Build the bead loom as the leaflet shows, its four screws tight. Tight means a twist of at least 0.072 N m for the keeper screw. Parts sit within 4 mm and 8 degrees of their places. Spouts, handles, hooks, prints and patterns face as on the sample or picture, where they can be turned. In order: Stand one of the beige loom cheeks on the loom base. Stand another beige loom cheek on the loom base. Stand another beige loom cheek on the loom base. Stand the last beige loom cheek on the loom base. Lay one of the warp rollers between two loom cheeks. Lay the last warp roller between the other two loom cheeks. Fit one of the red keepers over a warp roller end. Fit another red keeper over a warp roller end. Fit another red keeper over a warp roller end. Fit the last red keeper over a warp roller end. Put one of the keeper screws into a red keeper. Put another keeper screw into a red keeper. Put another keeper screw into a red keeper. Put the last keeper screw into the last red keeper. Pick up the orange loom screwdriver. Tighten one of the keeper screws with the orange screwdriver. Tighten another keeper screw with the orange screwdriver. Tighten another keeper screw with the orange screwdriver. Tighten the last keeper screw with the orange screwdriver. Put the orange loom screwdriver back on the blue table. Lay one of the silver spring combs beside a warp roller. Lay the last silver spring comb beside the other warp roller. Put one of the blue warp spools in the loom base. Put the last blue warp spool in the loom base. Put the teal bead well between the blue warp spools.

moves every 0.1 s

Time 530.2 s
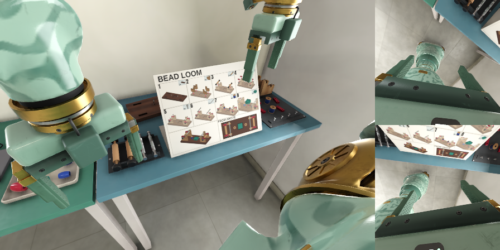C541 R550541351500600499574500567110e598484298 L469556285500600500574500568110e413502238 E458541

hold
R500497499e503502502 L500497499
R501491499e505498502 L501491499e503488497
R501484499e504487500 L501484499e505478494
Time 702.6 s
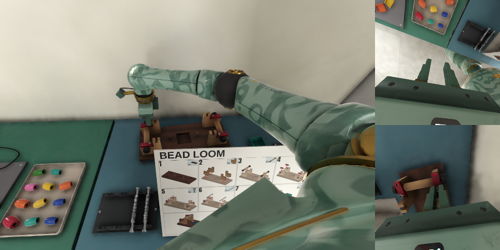C550 R462627360494600497481502598008e531561331 L397572255503600494598498519032e374528189 E469550

R500503500
R501502500
R500500500
hold
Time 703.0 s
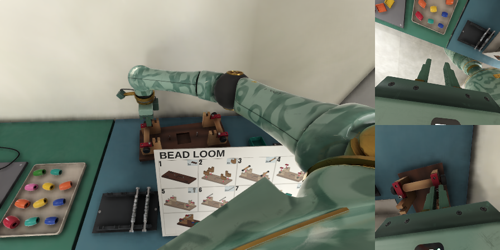C550 R462628360494600497482502598008e530561331 L397572255503600494598498519032e374528189 E469550

hold
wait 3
R500500499
R500500499499499499500
R501500498
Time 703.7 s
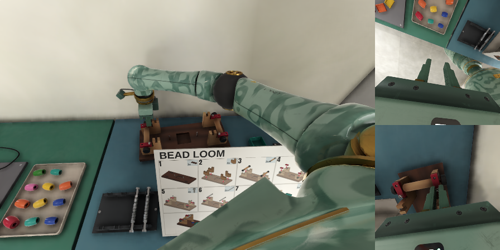C550 R462628360495600496481503598008e530561331 L397572255503600494598498519032e374528189 E469550

R501500498500500500500
R502500499
R502500500
R501500501
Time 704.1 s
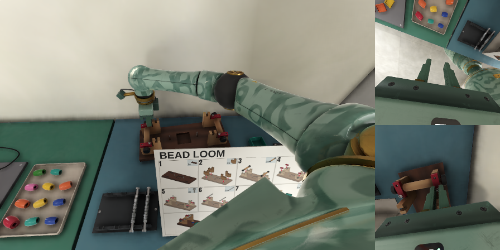C550 R462628359494600497481502598008e531561331 L397572255503600494598498519032e374528189 E469550

hold
hold
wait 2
R501500500500500500530
hold
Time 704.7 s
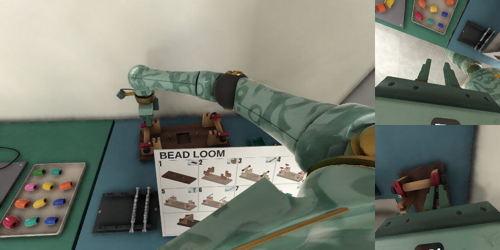C550 R462628360495600496481502598009e530561331 L397572255503600494598498519032e374528189 E469550

hold
R500499499
R500493499
R501482499
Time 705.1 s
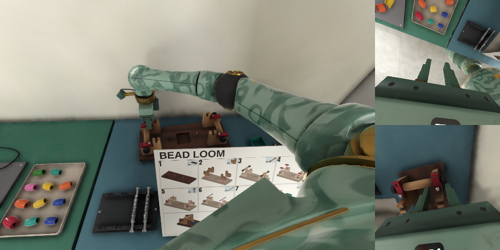C550 R463627359495600496481502598038e531561331 L397572254503600494598498519032e374528189 E469550

R513473499
R533469498
R552473497501500499500
R566482497501501499500
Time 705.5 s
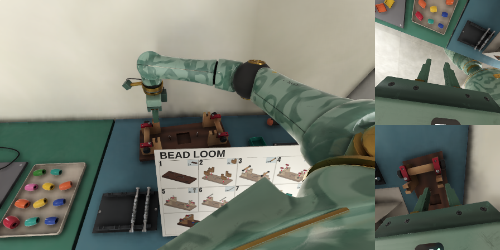C550 R471617359495600497481502598038e546556336 L397573255503600494598498519032e374528189 E469550

R572491497501501499500
R575496498501501499500
R575499499501501499500
R575502501502501499500
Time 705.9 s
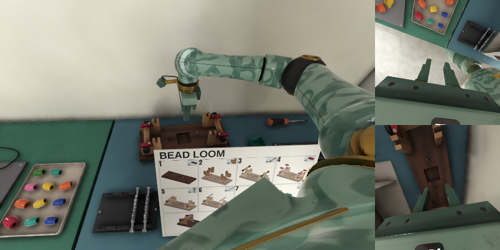C550 R504613358495600500483499598038e575553335 L397572255503600494598498519032e374528189 E469550

R574504503502501499500
R575506504502502498500
R574507506502502498500
R573508507502501499500
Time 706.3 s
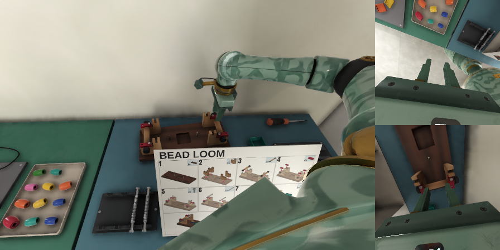C550 R535616361496600504485496599038e599548324 L397572255503600494598498519032e374528189 E469550

R572509509502501499500
R572510511503502499500
R571511513503502499500
R571512514503501499500
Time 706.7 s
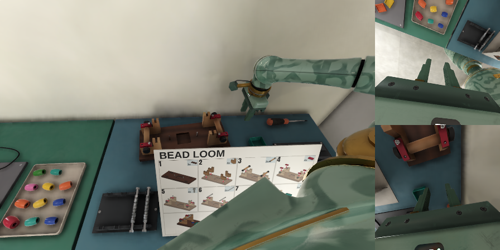C550 R564620365497600507487493599038e614540313 L397572255503600494598498519032e374528189 E469550

R571513516502501499500
R570515517502501499500
R569516518502501499500
R568518518503501499500
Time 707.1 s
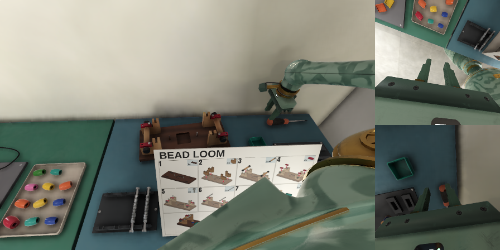C550 R593626372498600510489490599038e618537308 L397572255503600494598498519032e374528189 E469550

R562520518
R554521516501500499500
R541520513
R525517508
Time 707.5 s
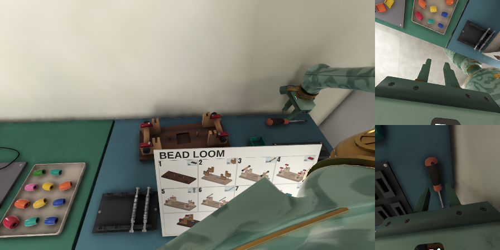C550 R614634379498599511489488599038e615543311 L397572255503600495598498519032e374528189 E469550

R511512503
R503506501
hold
R499500500
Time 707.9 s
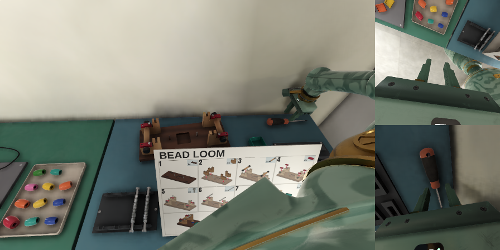C550 R619638381498599512489488599038e613546313 L397572255503600494598498519032e374528189 E469550

hold
hold
hold
R499499499
hold
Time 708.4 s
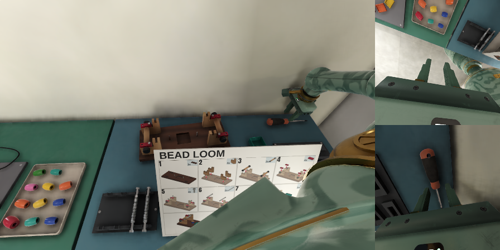C550 R619638381498599512489488599038e613546312 L397572255503600494598498519032e374528189 E469550

R499500500
hold
hold
R500504499
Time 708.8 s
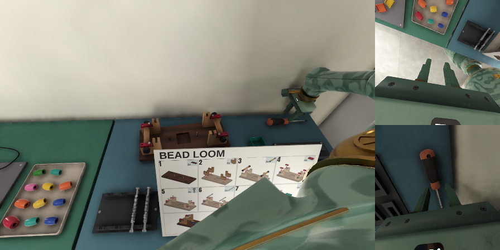C550 R619638381498599512489488599038e613546312 L397572255503600494598498519032e374528189 E469550

R501510498500501500500
R501515497
R500517498
R500516500e492508505
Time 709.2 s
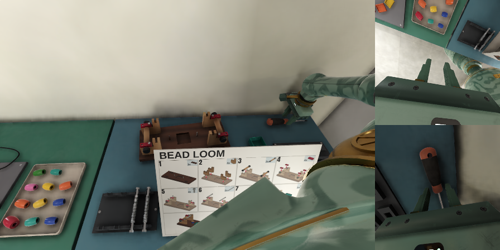C550 R619644380498599512490488599038e611549313 L397572255503600494598498519032e374528189 E469550

R500514501
R499509501
R500506500
hold
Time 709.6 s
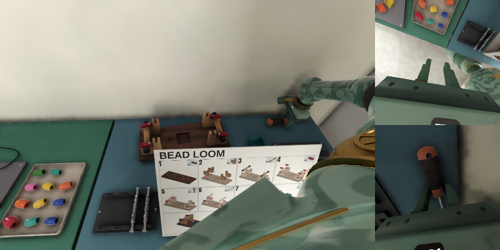C550 R619648380499599512490488599038e609552315 L397572255503600494598498519032e374528189 E469550

hold
hold
R500499500501500500462 L500500500500500500516
hold
hold
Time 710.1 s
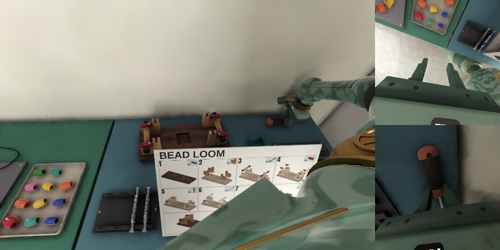C550 R619648380499599512490488599027e609552315 L397572255503600494598498519048e374528189 E469550

hold
R496495498
R489487495
R475480490499500501500
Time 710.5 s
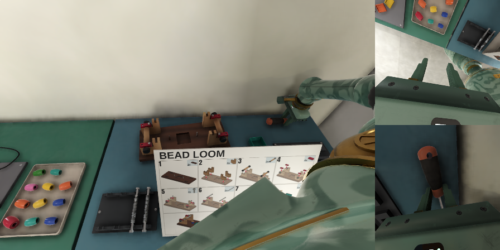C550 R617646379499599513490487599027e611549314 L397572255503600494598498519048e374528189 E469550

R458475482499498503500
R443473477499497505500
R436473474498496507500
R434474473497495508500
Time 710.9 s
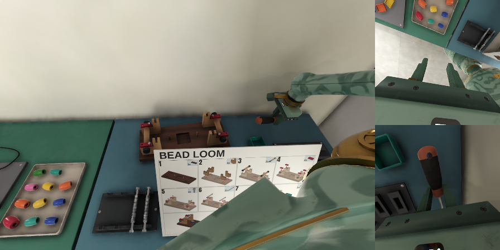C550 R596635371493599511487488598027e617539308 L397573255503600494598498519048e374528189 E469550

R434475473496494509500
R433476473496494510500
R433476473496494510500
R432475472496493510500
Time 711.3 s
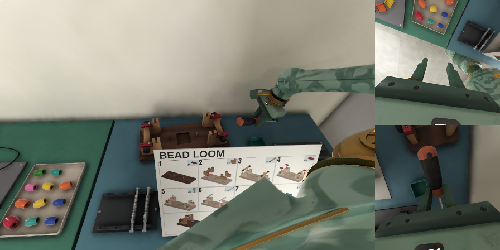C550 R569625360480598506481491598027e619536307 L397573255503600494598498519048e374528189 E469550

R432475472496493510500
R432476472495493511500
R432476472495493511500
R432476472495492511500
